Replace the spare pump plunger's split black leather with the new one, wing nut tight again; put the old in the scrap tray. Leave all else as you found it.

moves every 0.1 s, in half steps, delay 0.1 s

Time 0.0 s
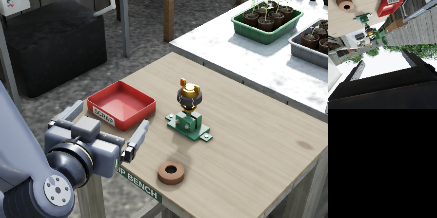C537 R479620404530514594406490531110e422548387

hold
R502506511495494503500
R507516524488484510500
R510524533483476515500
R511526535479474514500
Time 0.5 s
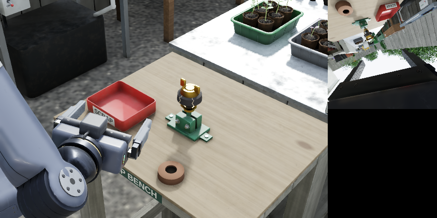C537 R480622407521521595404487524110e424548388

R511526535477474512500
R511524535475474511500
R512522533473476511500
R514520531473476511500
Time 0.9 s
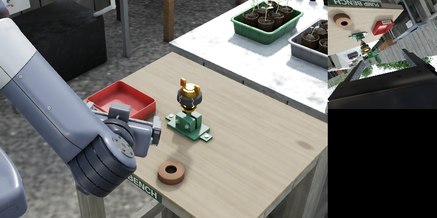C537 R482628414499539592402480508110e429549393

R516518532474478509500
R518516530472478507500
R518512530471478504500
R520510531469480502500
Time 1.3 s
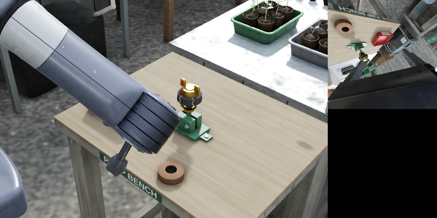C537 R485631420483555582403475497110e433549399

R524506533469480500500
R526502534470480498500
R528500534468480496500
R531498537469482494500
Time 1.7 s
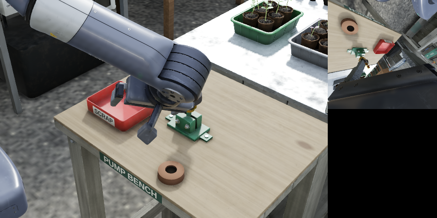C537 R491633428470574560405472486110e436549406

R533496539469484490500
R536494542470484488500
R537492548470482486500
R538492553473484484500
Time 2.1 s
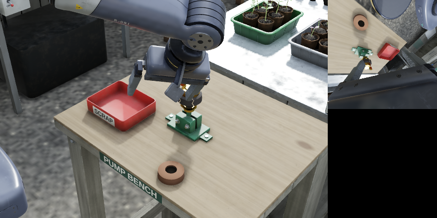C537 R498632435469587540405475481110e438550414

R539490557473486480500
R541492561474486478500
R539496567477484475500
R538500573479486473500
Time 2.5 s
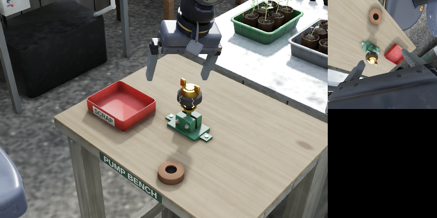C537 R508631450481597514405485473110e440551423

R534502572483488474500
R527506567486490477500
R517506546491492484500
R508502520
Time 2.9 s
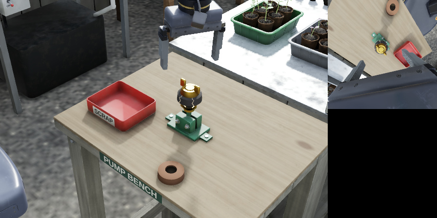C537 R515632465498600501406498465110e440553433

R502500500500500498500
hold
hold
hold
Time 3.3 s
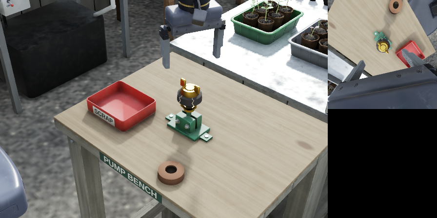C537 R516632466500600500406500465110e441554435

hold
R498498498
R496496497
hold
R498498498
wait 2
R498530491500502498475
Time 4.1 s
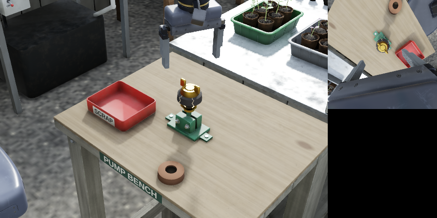C537 R516632466500600500406500465110e440554434

R497560483500502498460
R497566485500502500460
R497558493500502500466
R498552498
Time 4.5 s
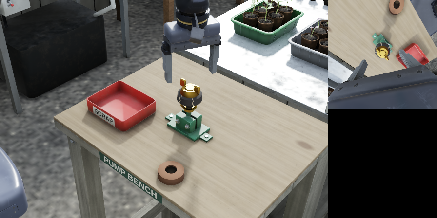C537 R516642464500600500406500466091e442554434

R498542498
R498524498
hold
hold
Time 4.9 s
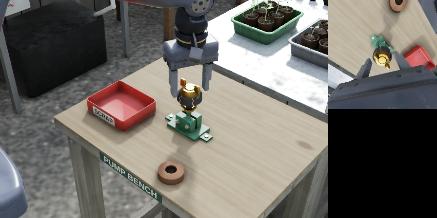C537 R515651463500600500406500466066e444556435

R500498500500500500460
R500498500500500500460
R500500500500500500460
R498500498500500500460
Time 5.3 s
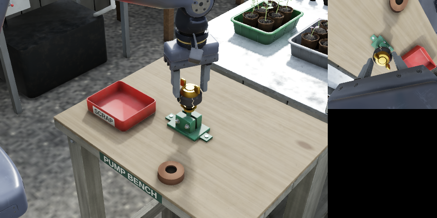C537 R516651463500600500406500466052e445557435

R498500498500500500460
R498498498500500500490
R498498498500500500490
R498498498500500500490
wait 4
R498498498500480500500
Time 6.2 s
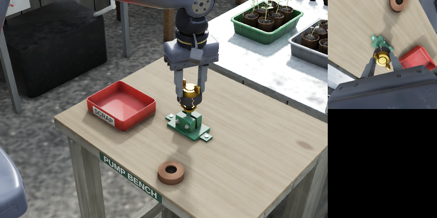C537 R516651463500600500406500466043e445557435

R498498498500456500500
R498498498498430500500
R498498498498408498500
R496498497498396498500
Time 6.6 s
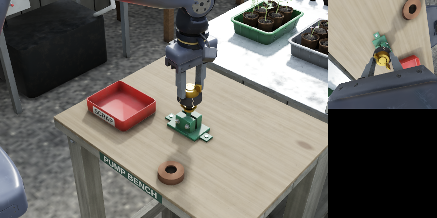C537 R516651463500600500426500432043e445557435

R496498497500394500500
R496498497500394500500
R496498497498396500500
R497498495498396500500
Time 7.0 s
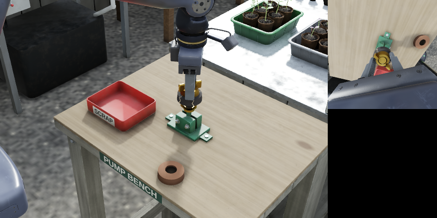C537 R516651464500600500496500400043e445557435

R495498495498392500500
R495498495498394500500
R497498493496394499500
R497498493496394499500
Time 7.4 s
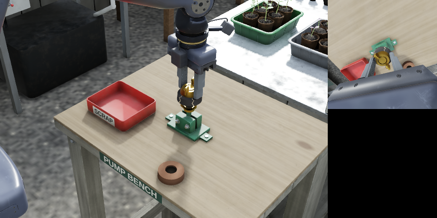C537 R516651464500600502570501428043e444556435

R497500493496396499500
R497500493495396497500
R498500491496394497500
R500498492496394497500
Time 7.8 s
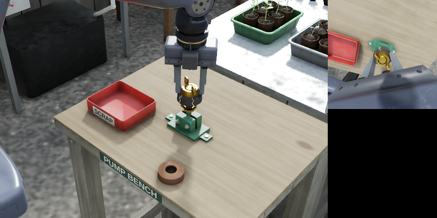C537 R515651464500600501600500499043e445557435

R500498492496394497500
R500498492496392497500
R499498494496394497500
R501498494498396498500
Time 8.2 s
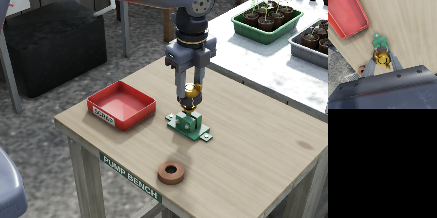C537 R515651464499600501577500564043e445557435

R501498494498394498500
R501498494498394498500
R501498494498400498520
R501498494498440498500
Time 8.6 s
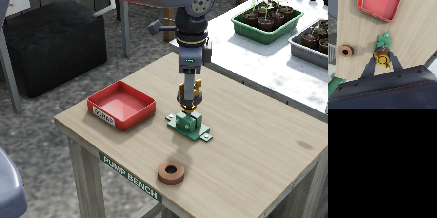C537 R515651464500600500508500600043e445557435

R501500496500478498500
hold
R498498500
hold
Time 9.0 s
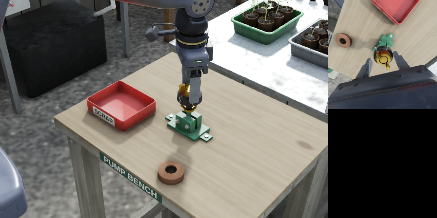C537 R516651463500600500481500598063e445557435

hold
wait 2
R500500500500546500500
R500500500500592500500
R498498500502608500500
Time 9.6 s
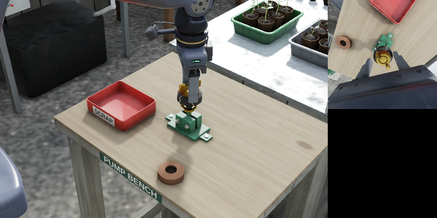C537 R516651463500600500495500600063e445557435

R498498498502610500500
R498498498502610502500
R498498500502610502500
R498498500502608500500
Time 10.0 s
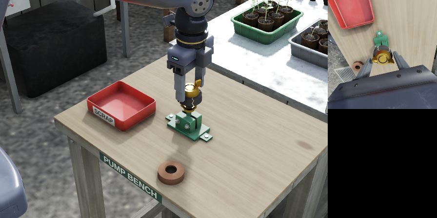C537 R515651463500600500570500571063e445557435

R498500498500608500500
R500500498500610500500
R500498500502610500500
R498498500502610500500
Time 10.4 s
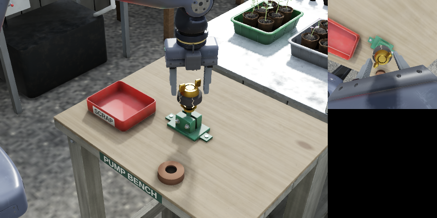C537 R515651463500600500600500508063e445557435

R498498498502608502500
R498500500502610502500
R498500500502610500500
R498498500500608500500
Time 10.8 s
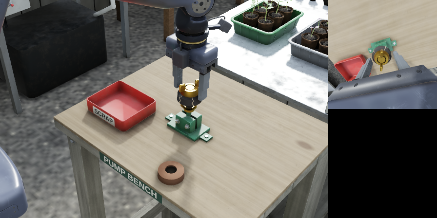C537 R516651463500600500565500424063e445557435

R500498498500608500500
R500500498502612500500
R498498500502610500500
R498498500502610500500
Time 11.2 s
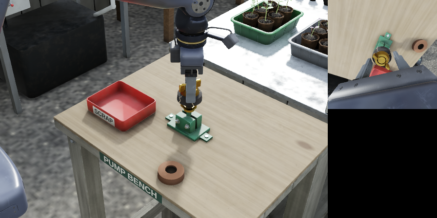C537 R516651463500600500488500401063e445557435

R498498500502608500500
R498498498502608500500
R500498498502608500500
R500500498502608500500
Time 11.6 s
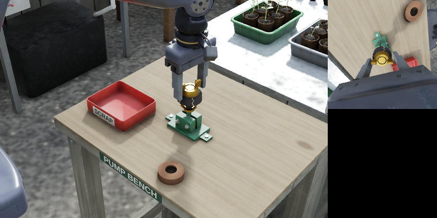C537 R515651463500600500418500443063e444556435

R498500500502610502500
R498498500500608502500
R498498500500610500500
R498500500502610500500
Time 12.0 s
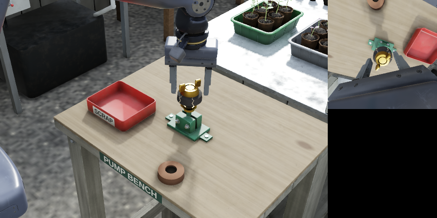C537 R516651463500600500402500521063e445557435

R498498498502602500460
R500498498500566500460
R498498500500526500460
R498500500500506500460
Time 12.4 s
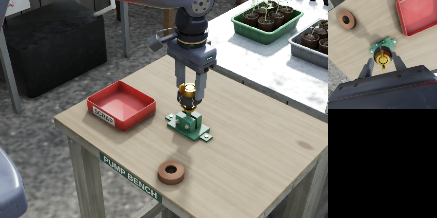C537 R516651463500600500438500579049e445557435

R501500496500500500460
R501500496500498500490
R501500496500498500490
R501500496500500500490
hold
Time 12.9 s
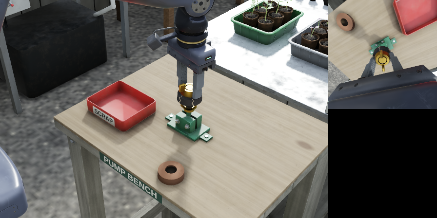C537 R515651464500600500440500580042e445557435

hold
hold
R501500496498452498500
R501500496498406498500
R499498496498390500500
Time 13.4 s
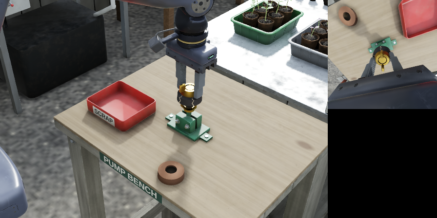C537 R515651464500600500423500564042e445557435

R499498496498390498500
R499498496498388498500
R499498496496388497500
R499498496496388497500
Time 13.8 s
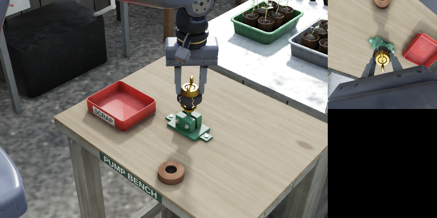C537 R515651464500600501401500487042e445557435

R499498496498388498500
R499498496498386498500
R499498496498388498500
R499498496498386498500
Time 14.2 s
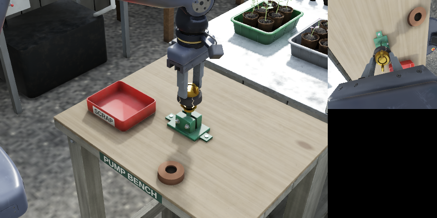C537 R516651464500600500443500418042e445557435

R499500496498388498500
R499500496498390500500
R499500496498388500500
R499500496498388500500
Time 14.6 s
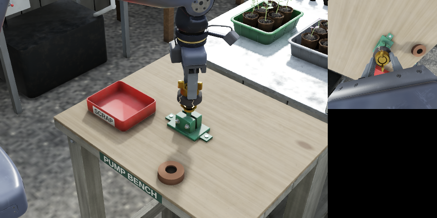C537 R516651464500600500522500403042e445557435

R499500496498388500500
R499500494498388498500
R499500494496388497500
R499500494496388497500
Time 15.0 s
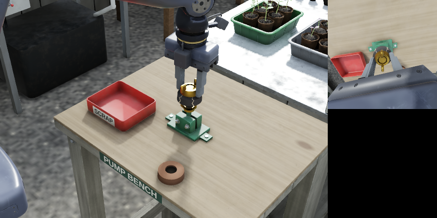C537 R516651464500600501587501451042e445557435

R499500494496388497500
R499500494496388497500
R499500494496388497500
R499500494498388498500
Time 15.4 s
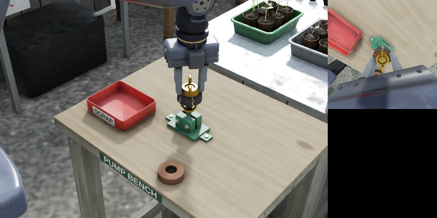C537 R515651464499600500595500532042e445557435

R499500494498388498500
R499500494498390498500
R499500494498388498500
R499500494498388498500
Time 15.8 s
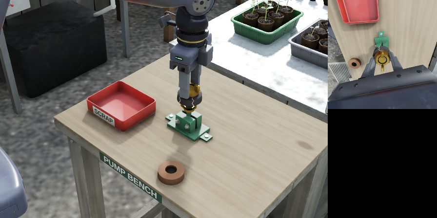C537 R515651464499600500540500592042e445557435

R499500496498396498521
R499500496500434498500
hold
R500498498500496500500
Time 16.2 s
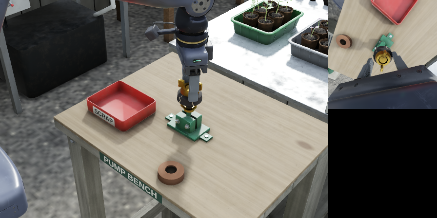C537 R515651463500600500482500598061e445557435

hold
hold
hold
R498498500500546500500
R498498500500592500500
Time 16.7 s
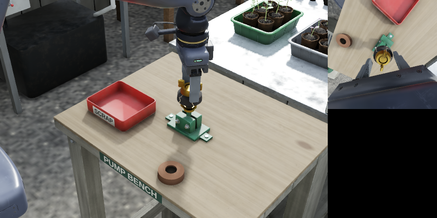C537 R516651463500600500481500598063e445557435

R498498500500606500500
R498498500502608500500
R498498498502610500500
R498500498502612500500
